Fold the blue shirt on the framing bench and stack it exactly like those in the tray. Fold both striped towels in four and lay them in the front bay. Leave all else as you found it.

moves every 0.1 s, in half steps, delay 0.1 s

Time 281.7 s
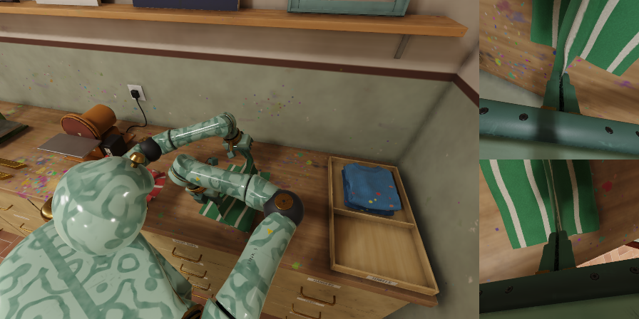C544 R477663363537592516588471463003e520610320 L503664423542589518413534536002e411633401

R477536507498500496500e472504516 L482534508
R477536507498500496500 L482534508498502501500
R477536507498500496500 L480534508498502501500
R479536507498500496500 L482532508e483512505
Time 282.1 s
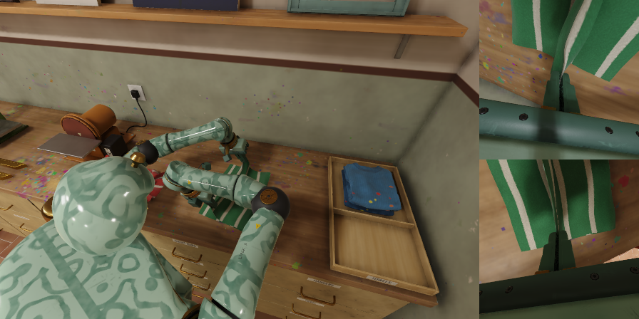C544 R472671365540590515587468463003e513612324 L499671425542589516413534537002e407637402

R486522503 L490520502498500501500
R494506500499500498500 L496506500
R499498498
hold
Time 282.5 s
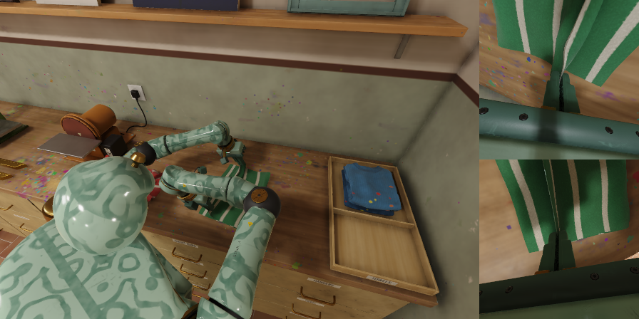C544 R469676366542590514587466464003e509615326 L496676426541590514413534536002e404639402

hold
hold
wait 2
R494508500497502497500 L500508500497500497500
R488520503493502494500 L500518500495502493500
